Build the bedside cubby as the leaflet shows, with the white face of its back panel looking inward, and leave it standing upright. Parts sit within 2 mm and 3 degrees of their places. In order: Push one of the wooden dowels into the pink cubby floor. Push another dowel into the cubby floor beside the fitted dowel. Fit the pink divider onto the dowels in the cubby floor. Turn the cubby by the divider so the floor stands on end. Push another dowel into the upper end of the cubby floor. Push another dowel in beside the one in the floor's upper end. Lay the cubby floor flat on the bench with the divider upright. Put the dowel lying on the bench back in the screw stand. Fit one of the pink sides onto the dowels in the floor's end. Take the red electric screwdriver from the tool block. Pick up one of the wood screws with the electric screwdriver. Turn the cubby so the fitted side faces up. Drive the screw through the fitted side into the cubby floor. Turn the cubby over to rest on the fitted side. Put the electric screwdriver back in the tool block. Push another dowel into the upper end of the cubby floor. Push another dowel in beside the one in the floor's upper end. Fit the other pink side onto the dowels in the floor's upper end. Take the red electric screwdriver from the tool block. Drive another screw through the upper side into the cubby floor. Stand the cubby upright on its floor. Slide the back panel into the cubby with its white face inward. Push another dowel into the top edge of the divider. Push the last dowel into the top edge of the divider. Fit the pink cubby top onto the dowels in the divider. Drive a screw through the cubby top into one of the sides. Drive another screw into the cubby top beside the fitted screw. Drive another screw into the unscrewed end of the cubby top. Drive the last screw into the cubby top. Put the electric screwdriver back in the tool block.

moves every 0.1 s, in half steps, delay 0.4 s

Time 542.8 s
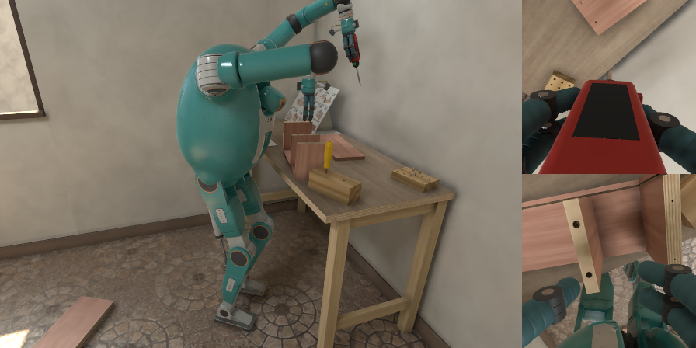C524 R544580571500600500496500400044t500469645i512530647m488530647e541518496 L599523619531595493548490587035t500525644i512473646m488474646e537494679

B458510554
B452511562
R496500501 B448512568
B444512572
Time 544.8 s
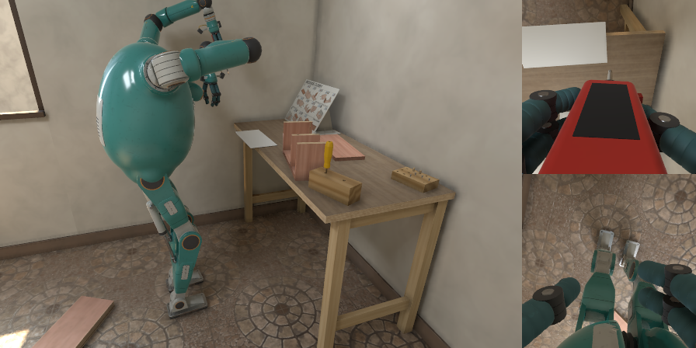C524 R438580635501600500565500424044t500469645i512530647m488530647e487518578 L445523708528595517475490596035t500525644i512474646m488474646e360494709

hold
hold
hold
R497502501
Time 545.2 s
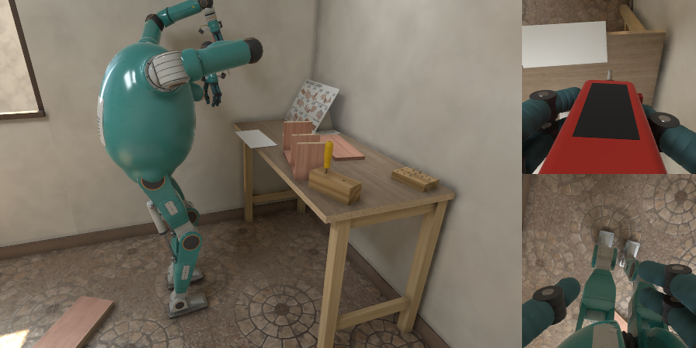C524 R439580635500600500565500424044t500469645i512530647m488530647e488518578 L446523708527595517476490596035t500525644i512474646m488474646e360494709

R486506506501498507500
R467516517503496517500e496516509
R445528529504496529500e491524518
R423536542505496538500e486534524
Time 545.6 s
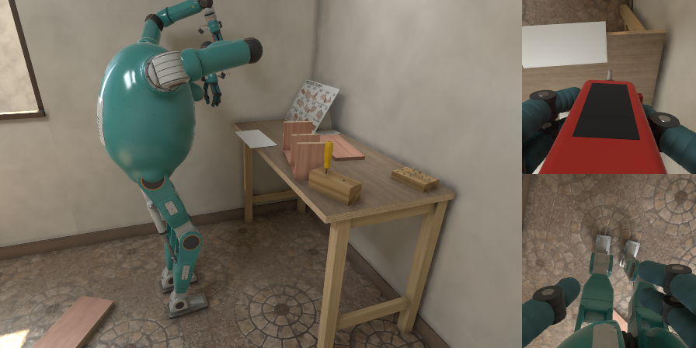C524 R438580635500600500565500424044t500469645i512530647m488530647e487518579 L446523708527595517476490596035t500525644i512474646m488474646e360494709

R404538553508496546500e483546530
R395532564513498551500e478554531
R391528571517502555500e474560530
R391522580522506555500e470560530
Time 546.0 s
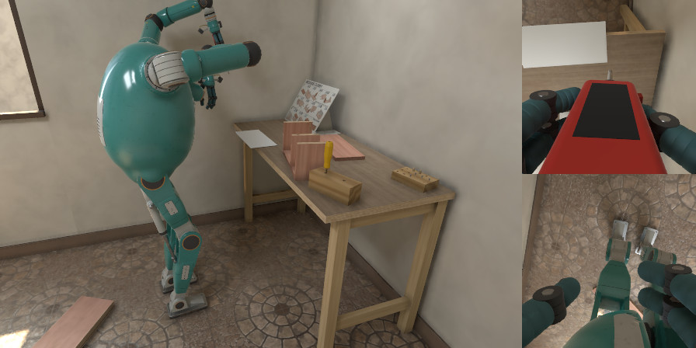C524 R426585641480598502566515426044t500469645i512530647m488530647e486524582 L446523707527595517476490596035t500525644i512474646m488474646e360494709

R397516585524512555500e466562528
R411510585524518550500e465562525
R427504584523520543500e464554522
R442504576522522536500e466548519
